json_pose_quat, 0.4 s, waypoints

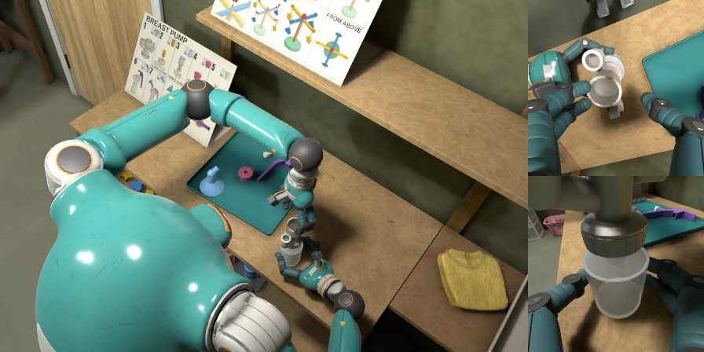R 362 -108 44, 28 91 -31, 96 -29 0, 55, tips 0 -36 145, 12 36 146, -12 37 147. L 371 -92 185, -1 0 -100, 39 92 -1, 57, tips 0 38 145, 12 -36 146, -12 -37 146. Base. Camera -212 -392 1176, 51 35 -79, 62 -78 6
{"right": {"position": [0.362, -0.108, 0.044], "rotation": [0.347, -0.652, -0.482, -0.472], "gripper": 0.055, "thumb": [0.000, -0.036, 0.145], "index": [0.012, 0.036, 0.146], "middle": [-0.012, 0.037, 0.147]}, "left": {"position": [0.371, -0.092, 0.185], "rotation": [0.004, -0.200, -0.980, 0.002], "gripper": 0.057, "thumb": [0.000, 0.038, 0.145], "index": [0.012, -0.036, 0.146], "middle": [-0.012, -0.037, 0.146]}, "base": [0.000, 0.000, 0.000]}

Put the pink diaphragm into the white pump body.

{"right": {"position": [0.362, -0.107, 0.043], "gripper": 0.041, "thumb": [0.000, -0.009, 0.137], "index": [0.012, 0.014, 0.141], "middle": [-0.012, 0.014, 0.142]}, "left": {"position": [0.406, -0.010, 0.181], "rotation": [-0.019, -0.231, -0.973, 0.012], "thumb": [0.000, 0.037, 0.145]}}
